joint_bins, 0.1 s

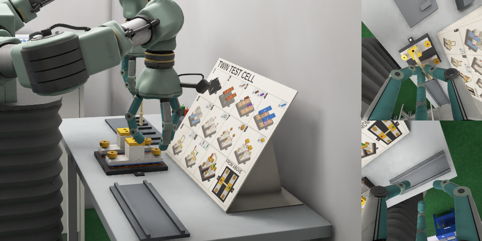R joints 123 78 -108 120 -120 122 -31, 361 -410 171, 1 0 -100, -86 -52 0, 55, tips 0 -36 146, 31 18 147, -31 17 147. L joints 122 4 -108 100 -85 86 61, 409 -53 191, 1 1 -100, 100 0 1, 3, tips 0 14 146, 6 -4 145, -5 -4 146. Torso joints 339. Base. Camera 10 -1537 535, 32 91 -27, 95 -32 4

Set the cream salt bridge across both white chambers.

128 128 128 128 128 128 128 99 128 128 128 128 128 128 128 128 128 126 126 128 131 126 125 134 0 128 128 128 128 128 128 128 128 128 128 128 128 128
